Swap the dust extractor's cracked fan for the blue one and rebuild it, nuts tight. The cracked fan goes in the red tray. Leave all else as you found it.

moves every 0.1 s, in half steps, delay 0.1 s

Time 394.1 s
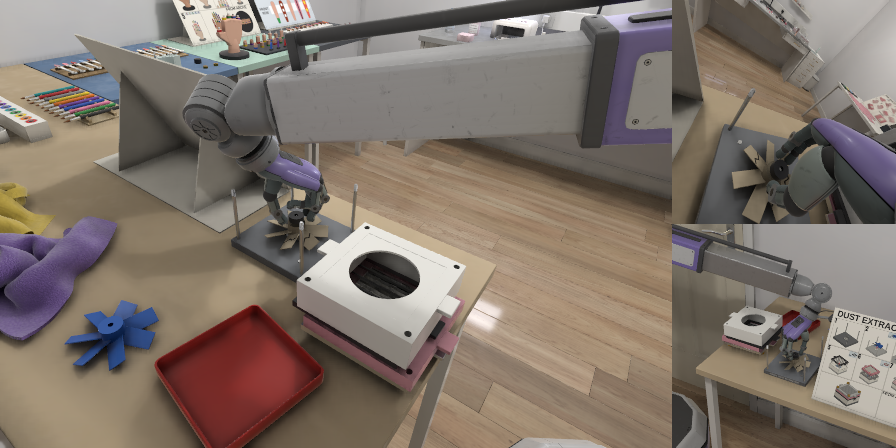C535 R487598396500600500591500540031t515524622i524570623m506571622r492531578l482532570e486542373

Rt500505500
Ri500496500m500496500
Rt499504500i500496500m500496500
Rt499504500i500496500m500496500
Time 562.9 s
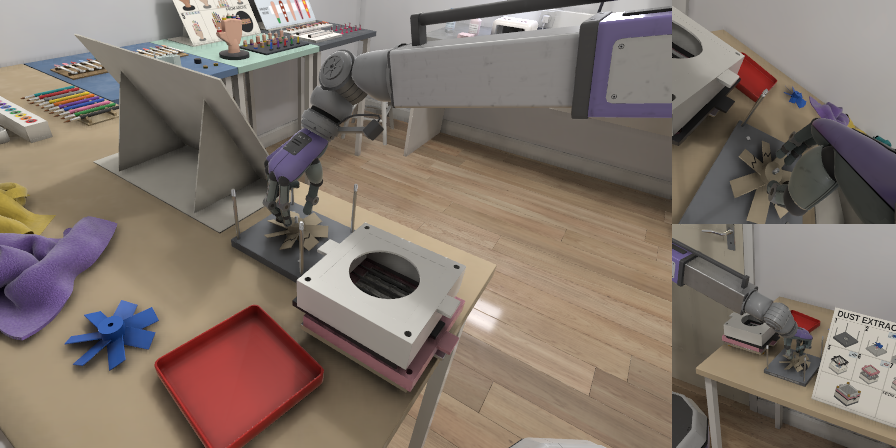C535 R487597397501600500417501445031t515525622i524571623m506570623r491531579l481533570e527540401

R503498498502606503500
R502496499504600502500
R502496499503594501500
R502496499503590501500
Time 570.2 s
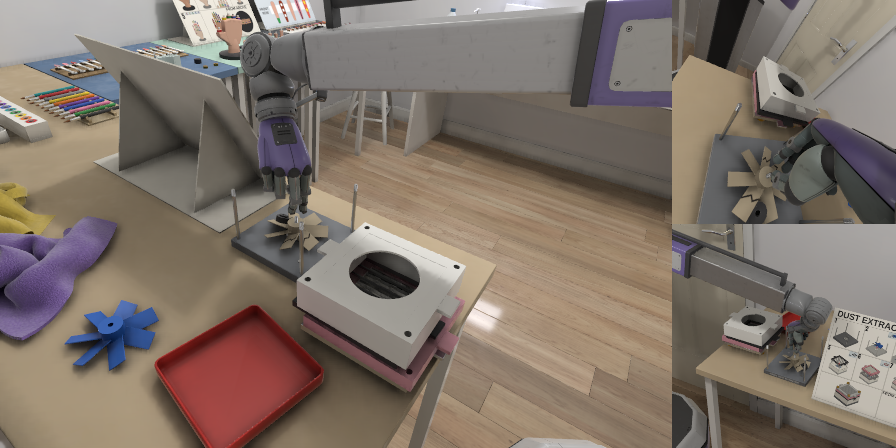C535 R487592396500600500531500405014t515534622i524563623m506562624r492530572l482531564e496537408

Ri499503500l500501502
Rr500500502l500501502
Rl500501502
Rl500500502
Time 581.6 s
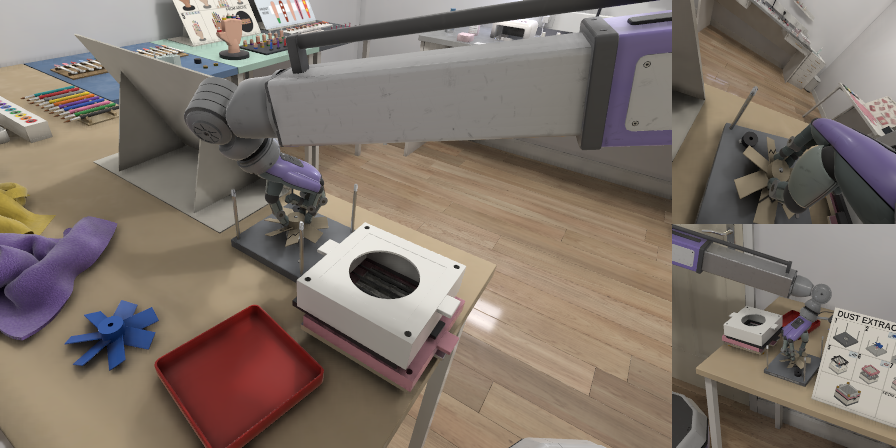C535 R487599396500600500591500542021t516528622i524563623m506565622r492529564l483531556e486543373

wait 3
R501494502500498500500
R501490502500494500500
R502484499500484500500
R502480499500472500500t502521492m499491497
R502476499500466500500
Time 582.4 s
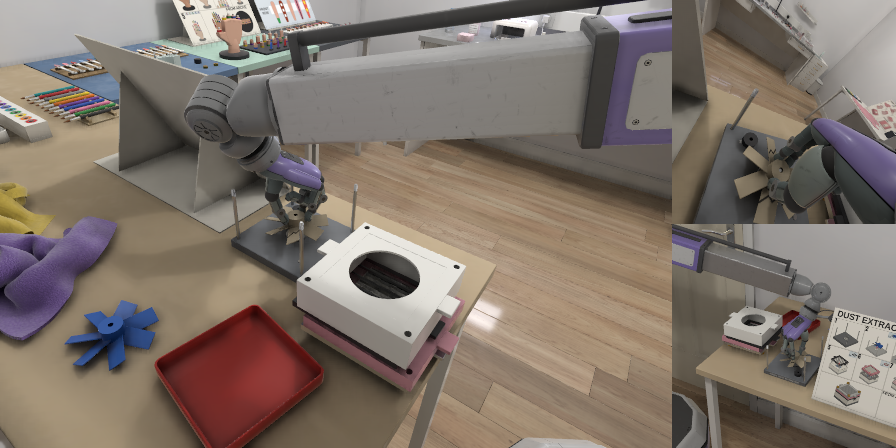C535 R487597396500600500588500547021t516528622i524563623m506565622r492529564l483531556e487542372

R502474499500466500500
R502472499501478502500
R503468501
R503448501
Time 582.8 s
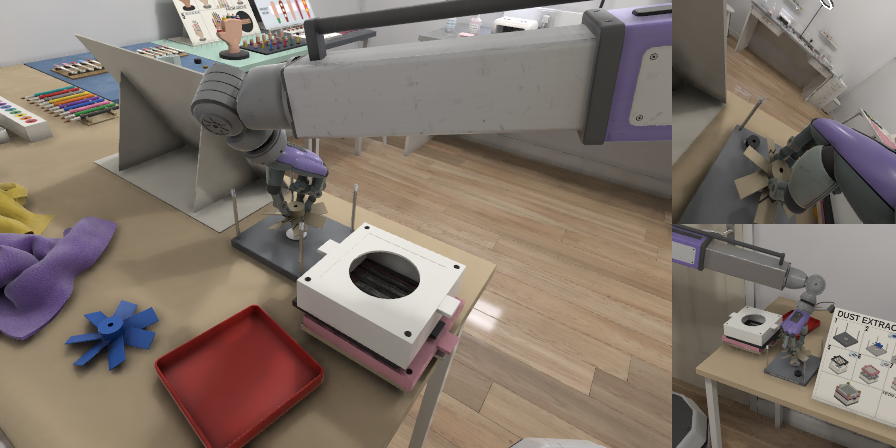C535 R487593396500600500576500565021t515528622i524563623m505565622r492529564l483531556e491537368

R502428499500500500500
R501420486500498500500
R496428467500496500500
R491450435500494500500
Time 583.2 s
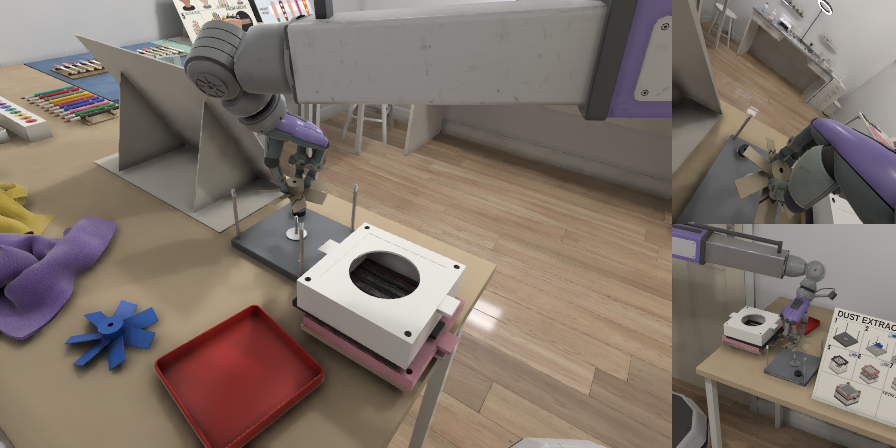C535 R487579395500600500576500565021t515528622i524562623m505564622r492529564l483531556e492526366

R486474408500490500500
R482488389500488500500
R481496380500488500500
R480500376500488500500
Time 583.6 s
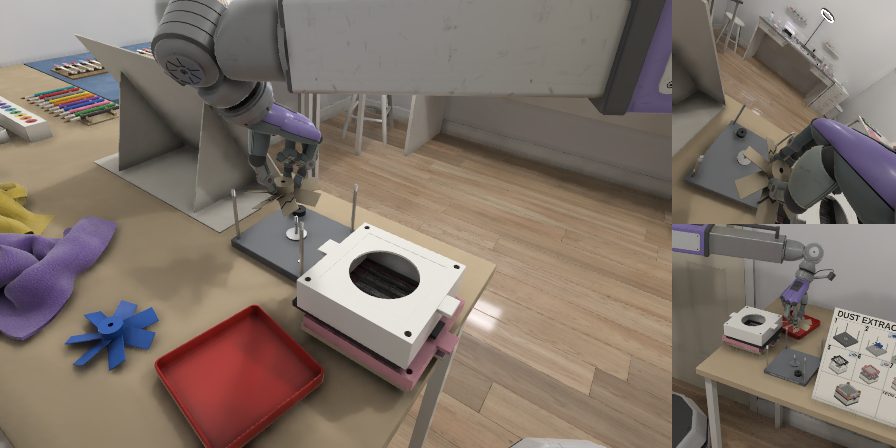C535 R483572374500600500570500571021t515528622i524562623m505564622r492529564l483531556e490520343

R480502376499488498500
R480506379497488499500
R481514380498488501500
R482532394498490501500
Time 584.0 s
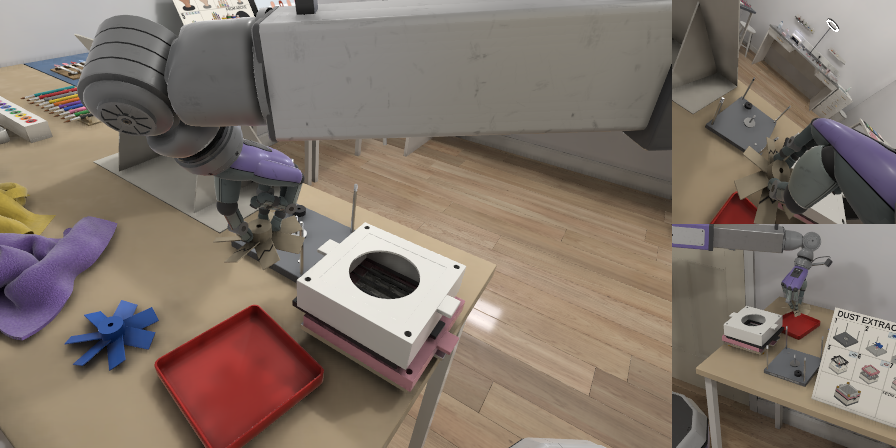C535 R479573351500600501564499576021t515528622i524562623m505564622r492529564l483531556e489521325

R485550411498492501500
R489568436497494499500
R496574463497496499500
R500560481
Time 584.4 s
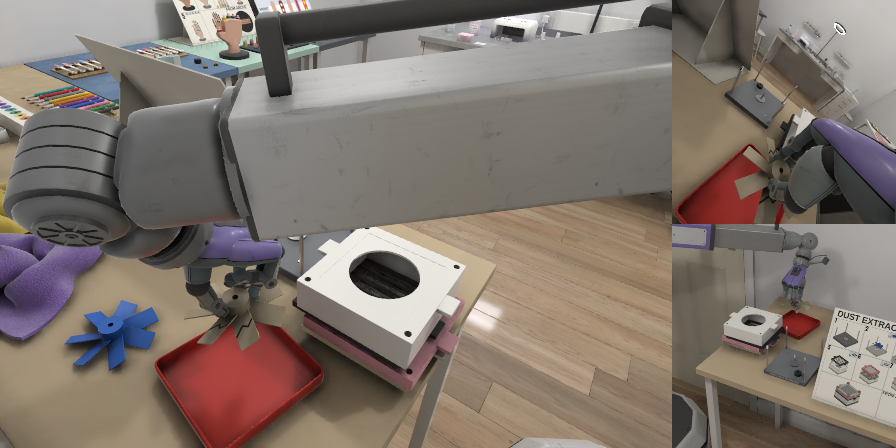C535 R475584331500600501560499580021t515528622i524562623m505564622r492529564l483531556e486530308

R502534492498498501500
R501512497
hold
hold
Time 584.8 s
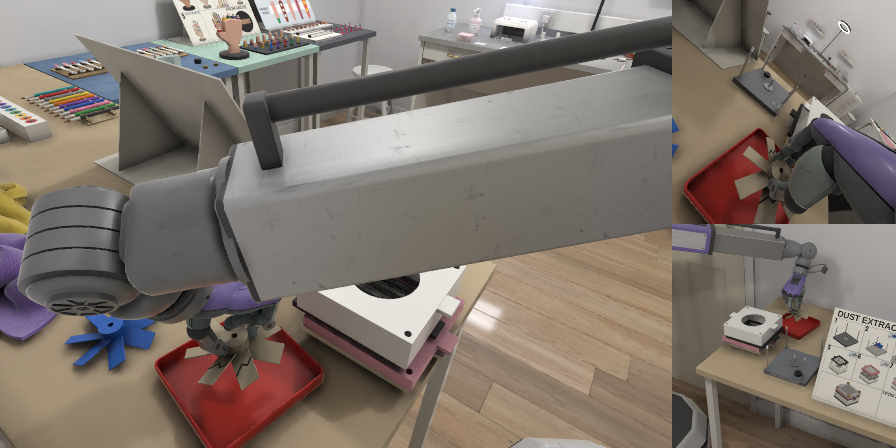C535 R475593328500600500558500581021t515528622i524562623m505564622r492529564l483531556e486537306

hold
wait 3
R504508502
R504520502
R505534501t501521492m500492497
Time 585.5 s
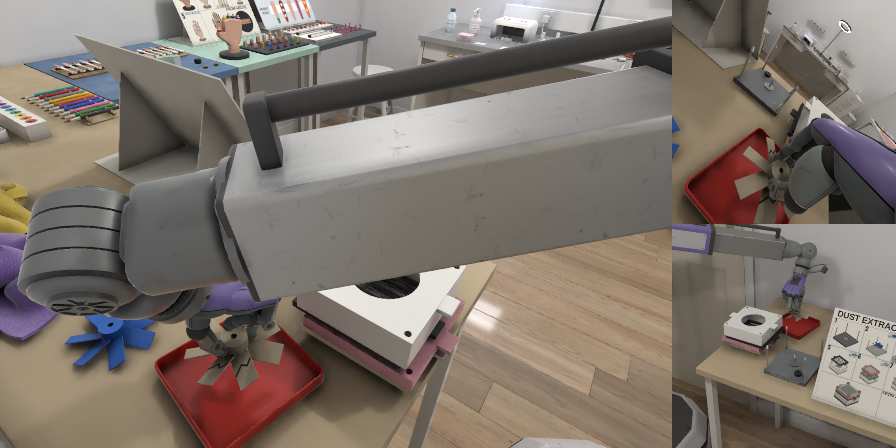C535 R475594329500600500558500581021t515528622i524562623m505564622r492529564l483531556e486539306

R505544501
R504544502
R503536501
R503522501
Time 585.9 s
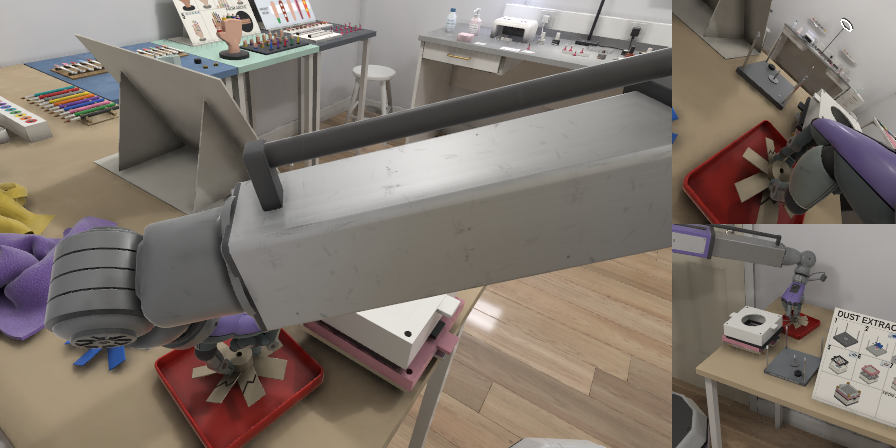C535 R475602329500600500558500581021t514528622i524562623m505564622r492529564l483531556e486546306

R503508501
R503502501
Rt504522492
hold
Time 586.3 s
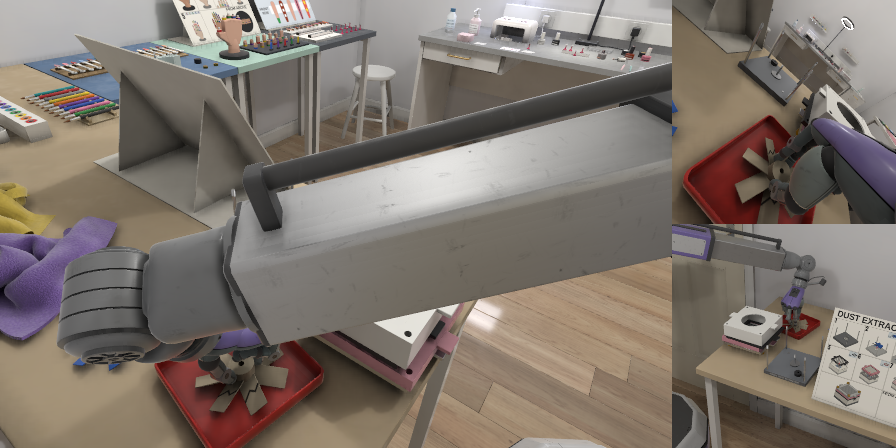C535 R475606329500600500558500581021t513528622i524562623m505564622r492529564l483531556e486549306

hold
Rt502511497i499495499m500496499r500500499
Rt499500500i500499500m500501500r499500500
R501498502t500499500i500501500r499500500
Rr500500499
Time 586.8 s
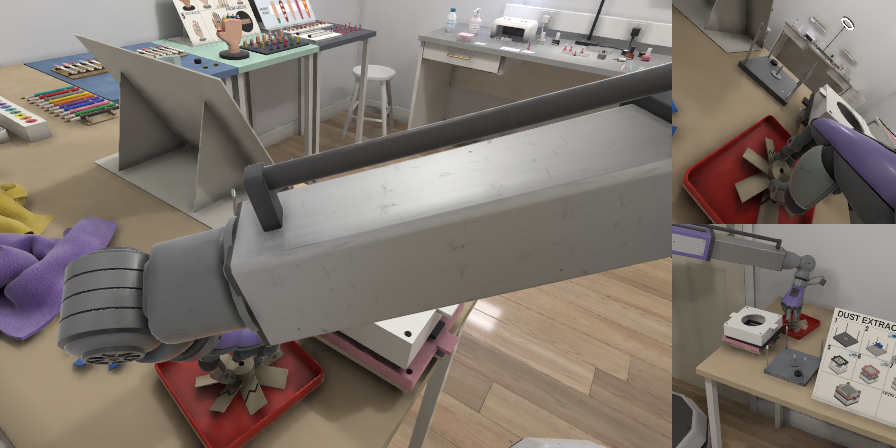C535 R475606329500600500558500581022t514527622i524563623m505565623r492528564l483531556e486548306

Rt500499500i500501500m500501500r500500499
Ri500501500m500501500
Rt500495500i500505500m500505500r500500501l500500501
Rt501492500i499512500m500508500r500501505l500500505
Rt502491500m501508500r500501505l500499507
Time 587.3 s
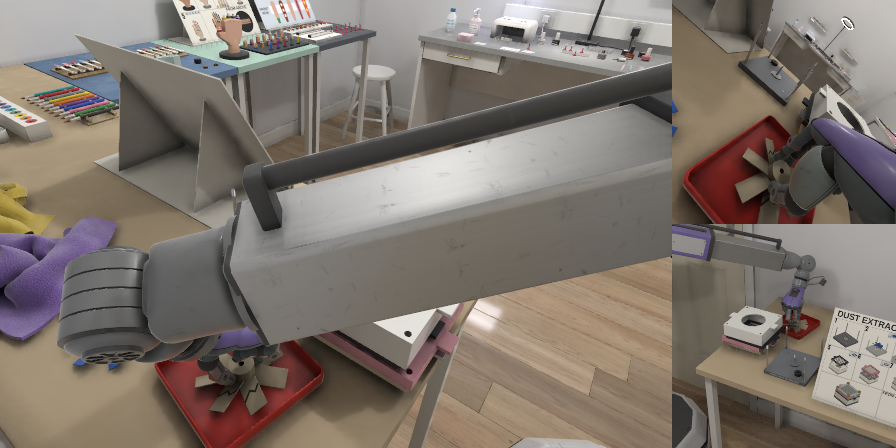C535 R475606329500600500558500581027t513525622i525565623m505568623r492528564l483531556e486548306

Rt502496500i499507500m501504500l500501507
Rt501501500r500502508l500501505
hold
Rr499502506l500502507
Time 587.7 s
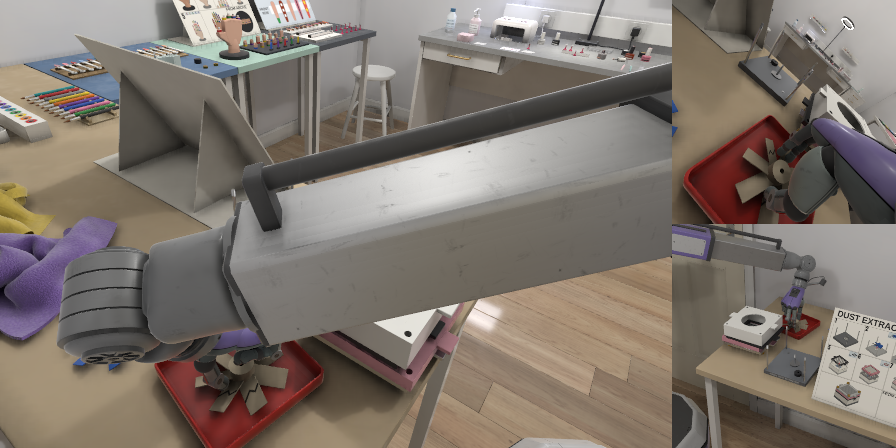C535 R475606329500600500558500581042t515518622i523576623m506575623r492530573l482531564e486549306

R502496499i500499500
R502488499l500501505
R503480501
R502464508
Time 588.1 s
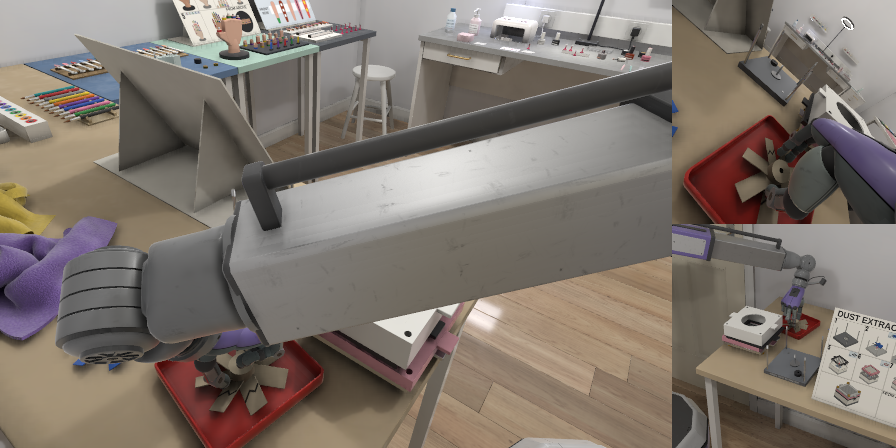C535 R475605329500600500558500581040t515520622i523575623m506575623r491532578l482532569e486548306

R505442520
R509424537
R512414558
R515416578500502500500
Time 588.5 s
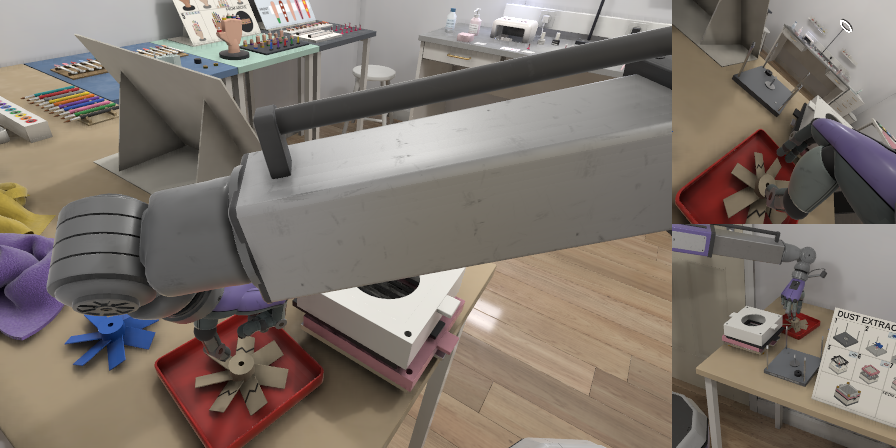C535 R476594333500600500558500581040t515520622i523575623m506575623r491532578l482532570e488538309

R519428589
R520444602
R522464613503502501500
R524478619
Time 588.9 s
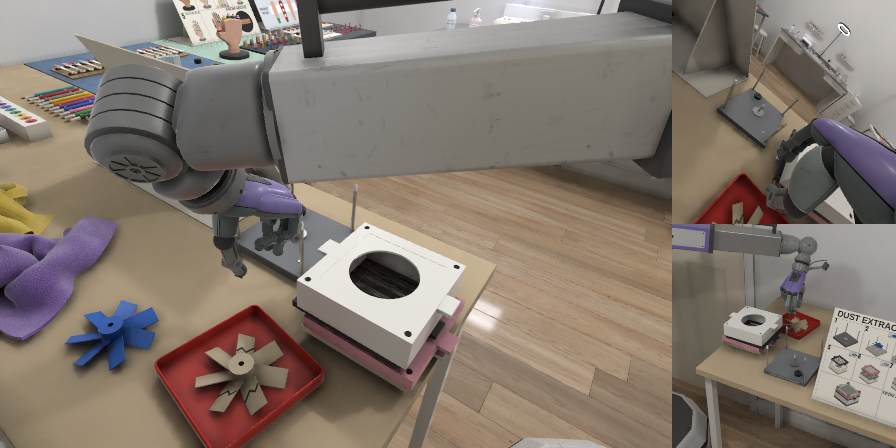C535 R479579351500600499559501581040t515520622i523575623m506575623r491532578l482532570e491525326

R525488621
R525494621
R525498621500502500500
R524502619
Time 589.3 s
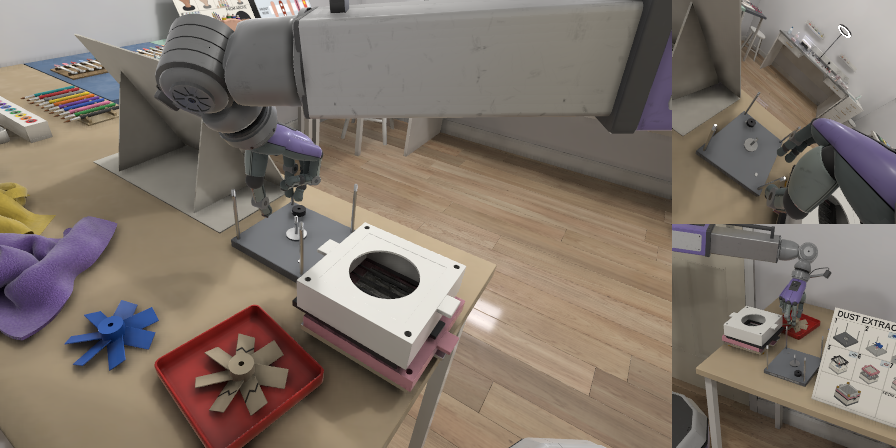C535 R485576380500600499560500580040t515520622i523575623m506575623r491532578l482532570e496522353

R523506615
R518520595503502501500
R510540569
R503556547
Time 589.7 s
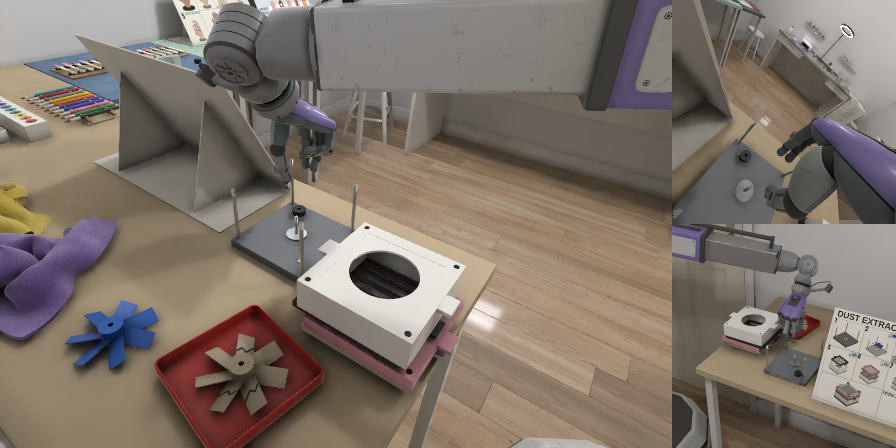C535 R488578400500600499561501579040t515520622i523575623m506575623r491532578l482532570e498524368

R499562533
R497560523
R499552522
R498540520
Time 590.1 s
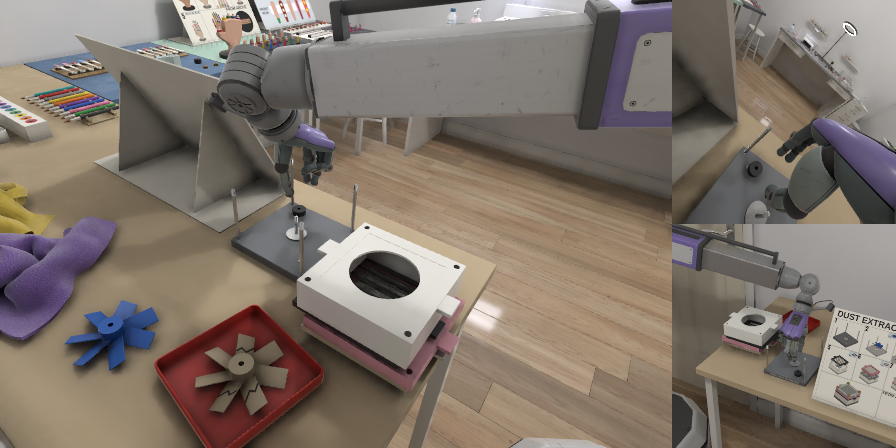C535 R488592409500600500561500579040t515520622i523575623m506575623r491532578l482532570e497538376

R499526514
R500514507
hold
hold
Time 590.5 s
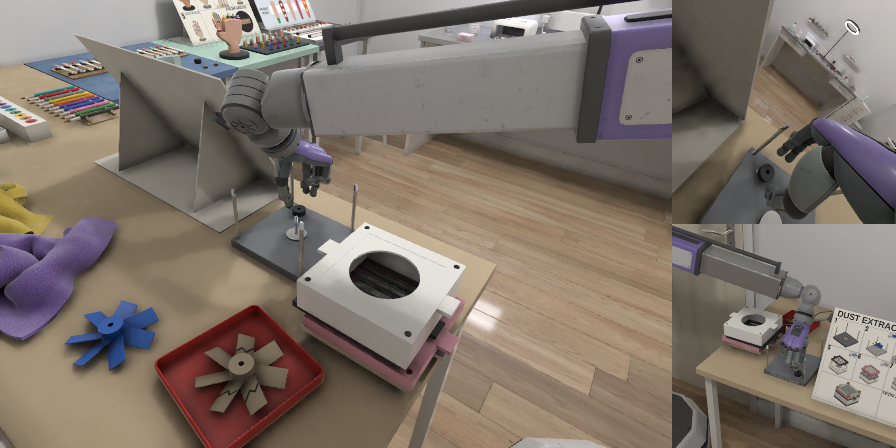C535 R487598411500600500561500579040t515520622i523575623m506575623r491532578l482532570e496542378

hold
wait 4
R502506503
R501516506
R500526507
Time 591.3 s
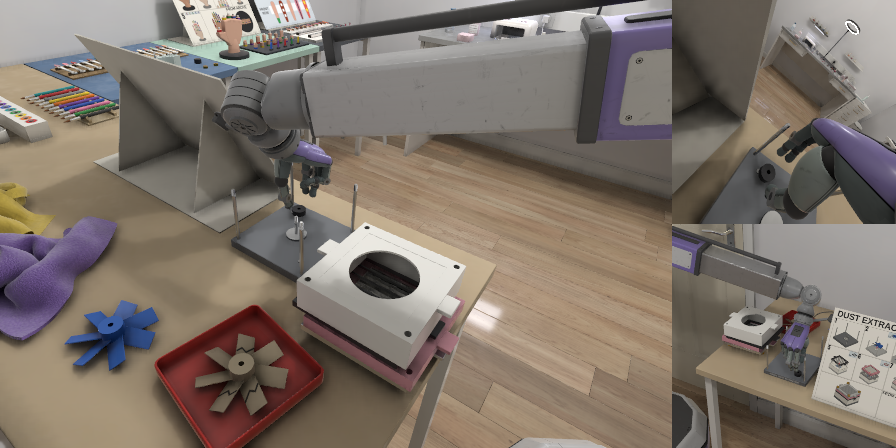C535 R487598412500600500561500579040t515520622i523575623m506575623r491532578l482532570e496542378

R500532504
R502528503
R501518502
hold
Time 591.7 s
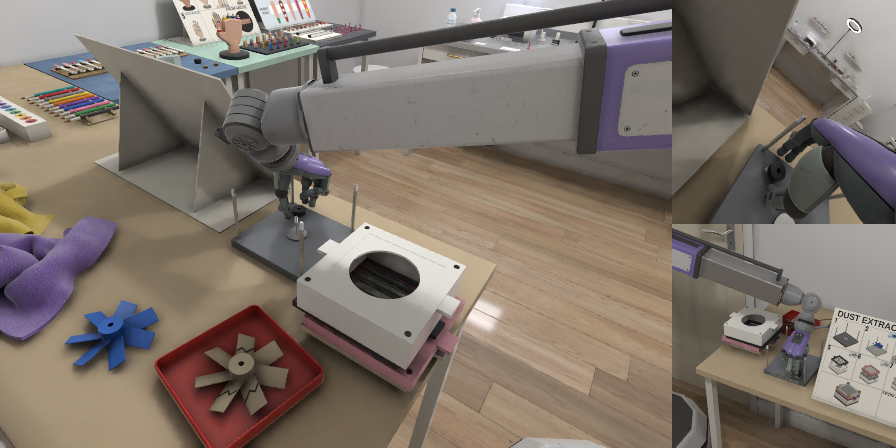C535 R487604413500600500561500579040t515520622i523575623m506575623r491532578l482532570e495548379

hold
hold
Rt500503500i500494500m500497500
Rt500505500i500492500m500495500
Ri500492500
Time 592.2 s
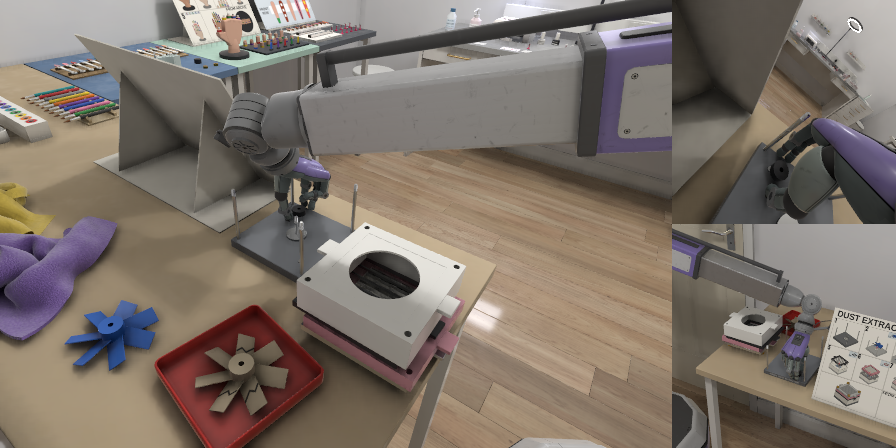C535 R487605413500600500561500579037t515521622i523572623m506573623r491532578l482532570e495548379

Rt500505500i500492499m500495500
Rt500504500i500492499m500495500
Rt500504500m500495500
Rt500505500m500495500
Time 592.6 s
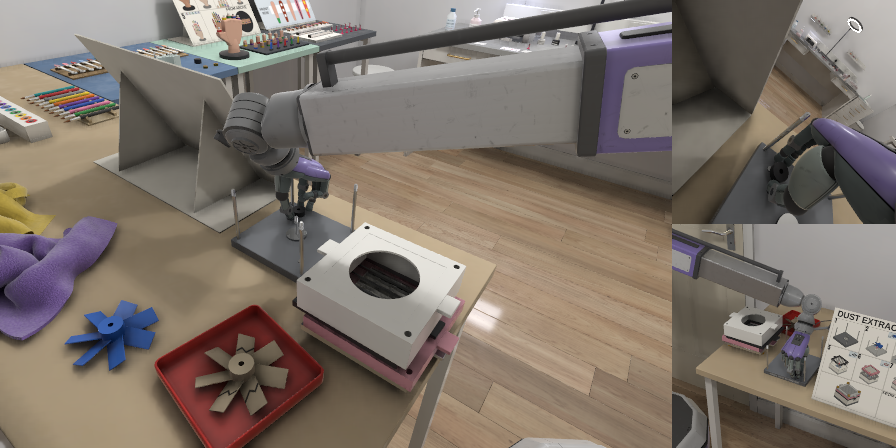C535 R487605413500600500561500579023t515525622i524561623m506566623r491532578l482532570e495548379

Rt500505500i500497499m500495500
R503500501t500501500i500499500m500495500
Ri500501500m500497500
Rt500510497i499498499m500497498r500499498l501500500
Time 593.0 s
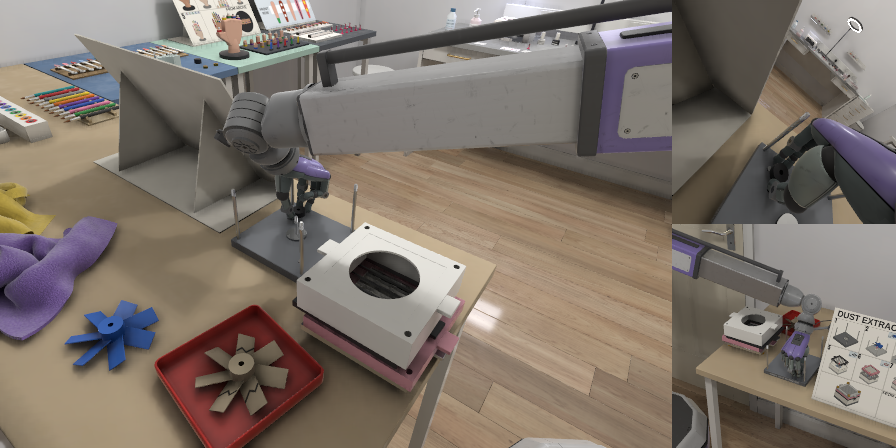C535 R487605413500600500561500579020t515526623i524560622m506562623r491532578l482532570e495548379

Rt501518494i499494498m499494496r500499496l501499497
Rt502524491i499490497m499491495l501499496
Rt502521493m499490496r500499496l501499496
R503496501i498491498m500489496r500499496l502499496
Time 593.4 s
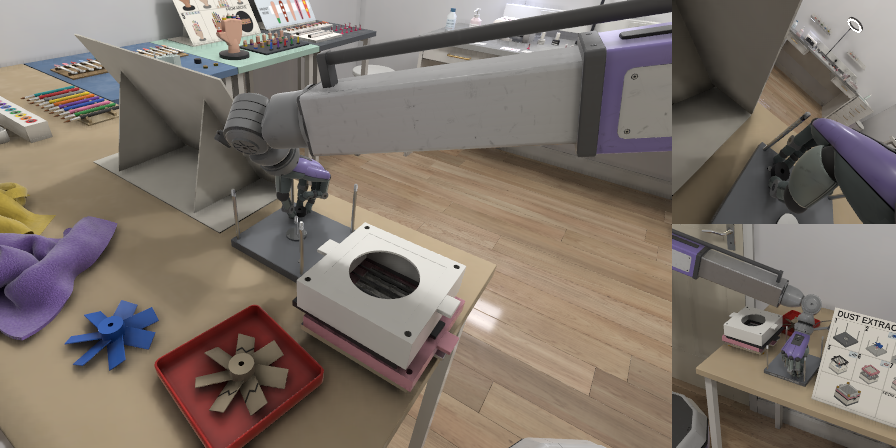C535 R487605413500600500561500579016t516530621i524560622m506563622r491531576l483531566e495548379

R503490501r500499496l502500496
R502482499t501519493r500499496l501500496
R503472498r500499496l501500496
R505460492r500499496l500500497
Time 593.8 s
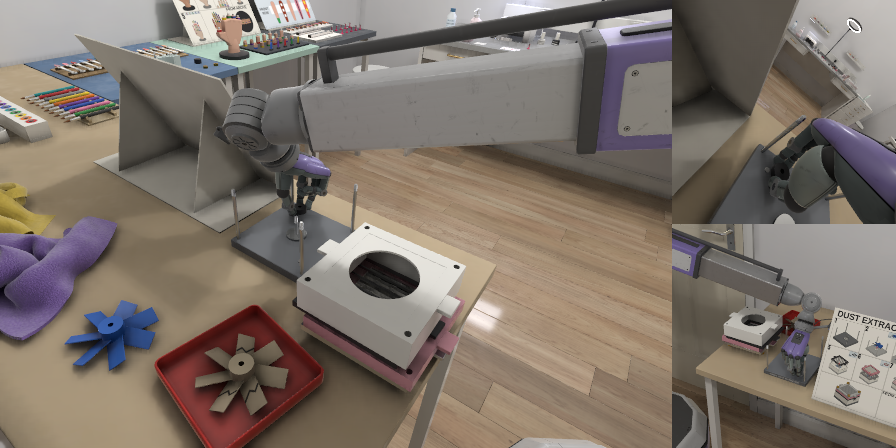C535 R487602412500600500561500579016t516530622i523559622m506563623r491530571l484531561e496546378

R506450487t500513496i499494499m500492497r500499496l500500497
R508442479r500499496
R509434473r500500496l500500498
R511432468t501515495r500500496
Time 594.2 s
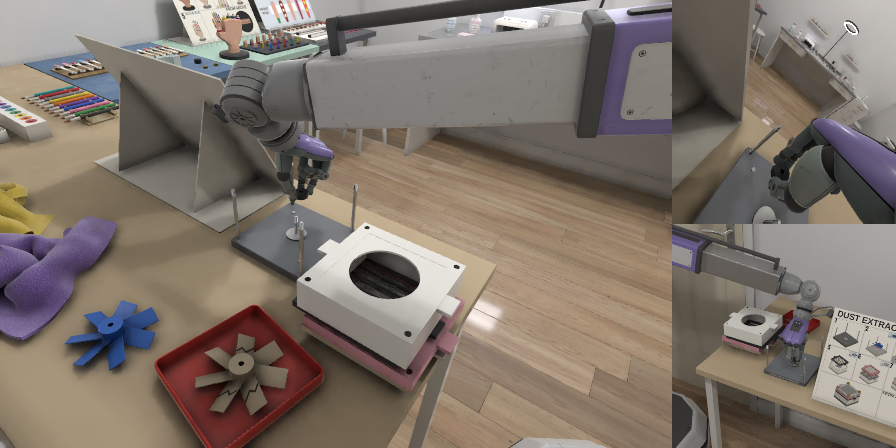C535 R488592409500600500561500579017t515529622i523559622m506563623r491529567l483531558e497538376

R511430465t501517494i499493498m499490496
R511440472t502519493i499492498r500500497
R508460483500498500500t502520492i498491497m499489495
R516474481500490500500t502520493m500489495
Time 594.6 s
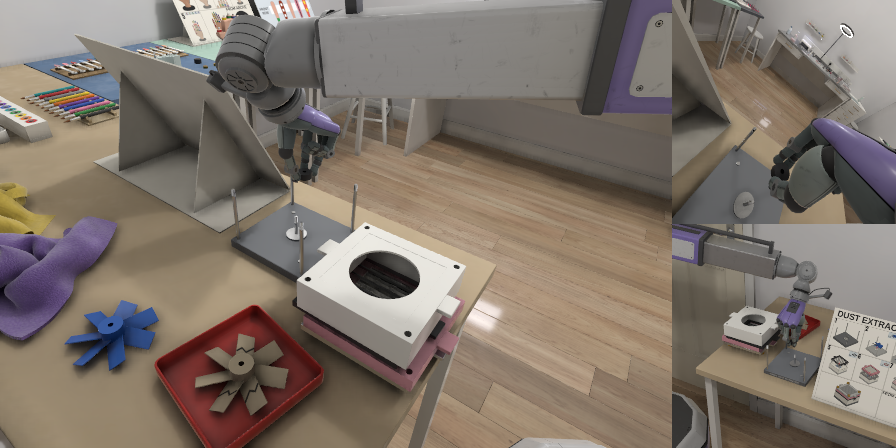C535 R490579403500600500561500579016t515530622i524559622m506563623r492529565l483531556e499526370

R530476465500480500500t501519493
R549480442500470500500
R562490422500462500500
R572498411499456498500
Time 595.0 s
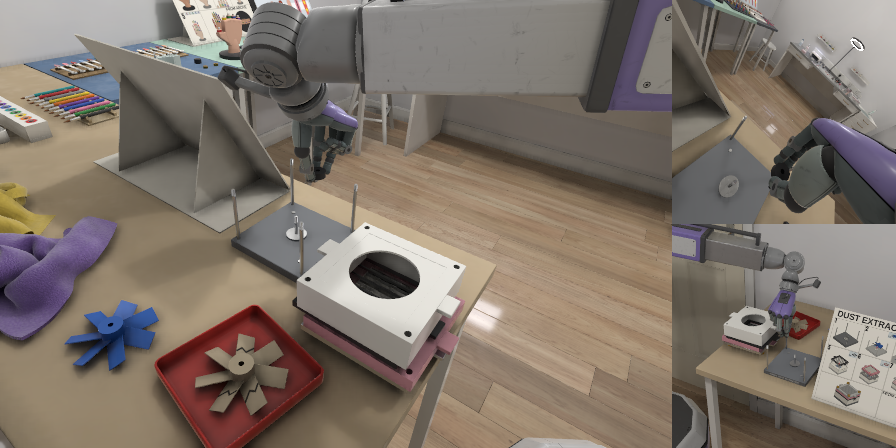C535 R497575393500600500546500589016t515530622i523559622m506562622r492529565l483531556e509522361

R572504411499456498500
R566514420498460501500
R558526430498464501500
R543532448498474501500
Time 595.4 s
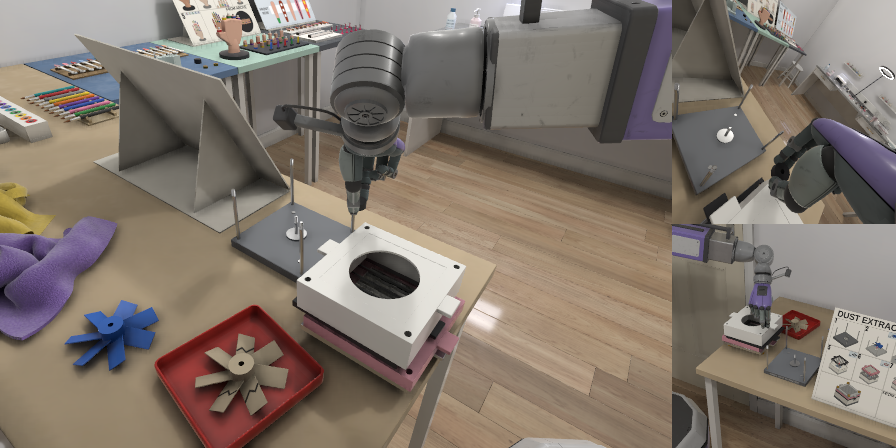C535 R511578375500600500517500599016t515530622i523559622m506562622r492529565l483531556e532523343

R526534470500484500500
R512528488
R503516498497498499500
hold
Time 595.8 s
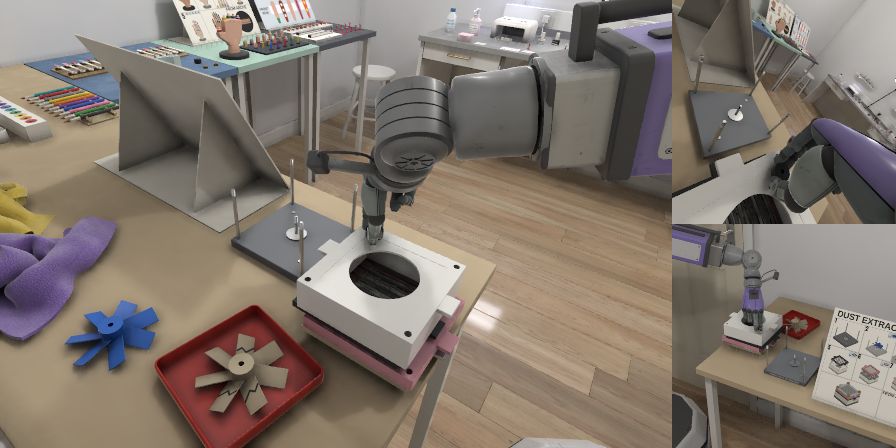C535 R516584369500600501506499600016t515530622i523559622m506562622r492529565l483531556e542528336

R501500502
hold
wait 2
Rt500510497i500495499m500494498r500500499
Rt500501500i500501500m500500499r500500501l500500501
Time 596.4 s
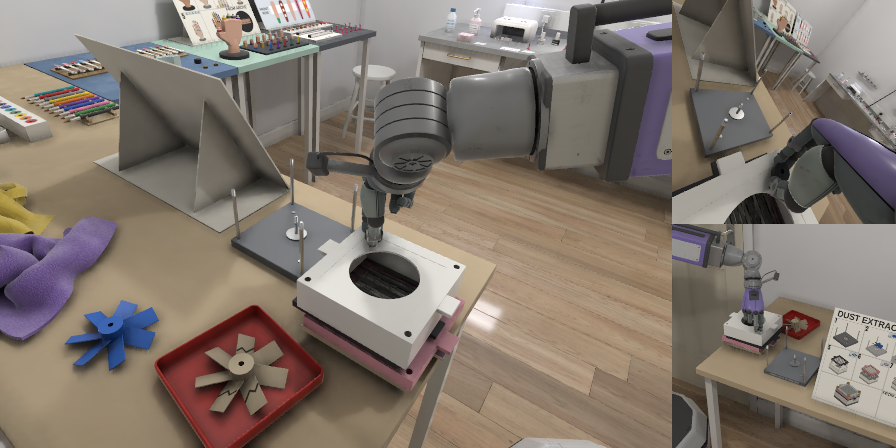C535 R516585369500600500506500600016t515530622i523559622m506562622r492529565l483531556e542529336

Rt500499500m500501500r499500500l500500499
Rr500500499l501500500
Rt500499500i500501500m500501500r500500499l501500500
Ri500501500l500500501
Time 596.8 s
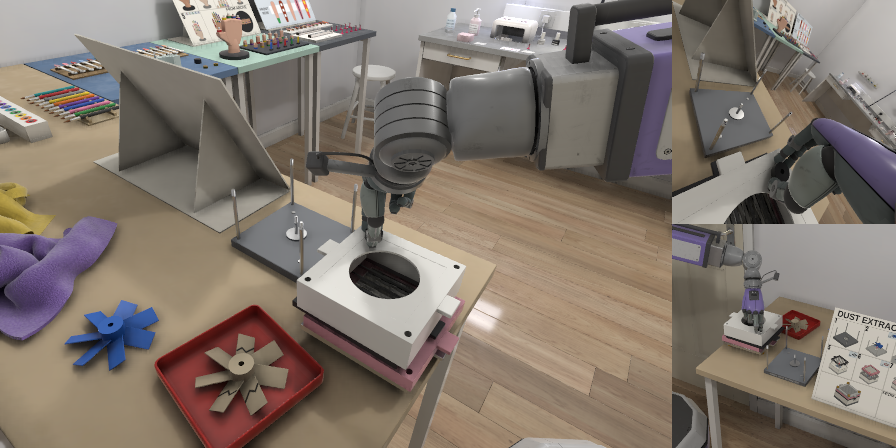C535 R516585369500600500506500600020t515528622i523561622m506564623r491528565l483531555e542529336

Rt500495500i500505500m500505500r500500501
Rt500491499i500510500m500509500r500500504l500499505
Rt500489499i500513500m500511500r500502509l500500507
Rt500494500i500510501l500500508
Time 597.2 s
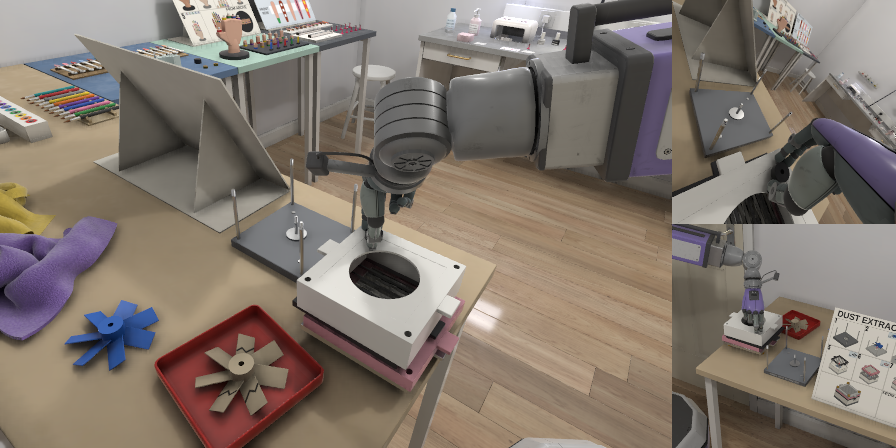C535 R516585369500600500506500600029t515524622i523566622m506569623r492528567l483530557e542529336

Ri500506500r500502506l499502509
Rr500501505l499502507
Rl500501503
Ri500501500l500501502
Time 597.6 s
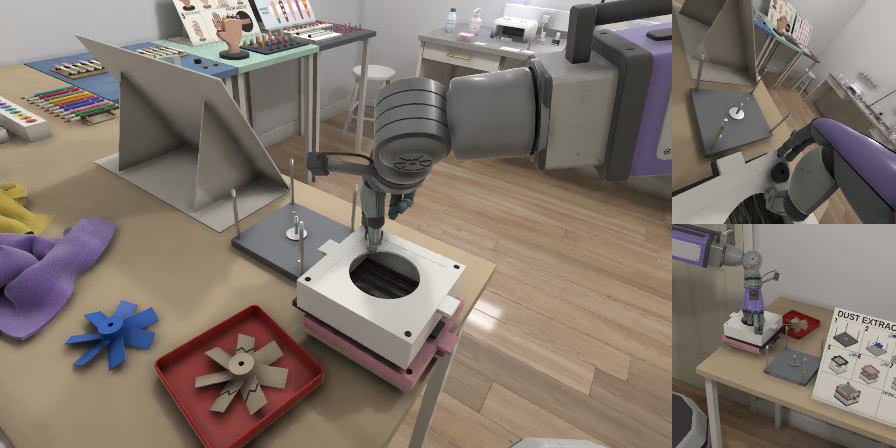C535 R516585369500600500506500600044t515517622i523576623m506577623r492531576l482531567e542529336

R501492502l500501503
R498484501500498500500
R484472496500494500500l500500502
R459464487500486500500
